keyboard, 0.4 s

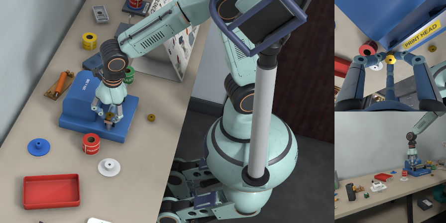R -18 1245 1117, 1 100 0, 99 -1 15, 21, tips 0 -19 146, 16 9 146, -16 9 146. Camera 1354, 10 73 68, 99 -13 0

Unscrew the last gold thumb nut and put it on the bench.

> z8 thumb 0 -14 5 index 17 11 8 middle -17 7 7
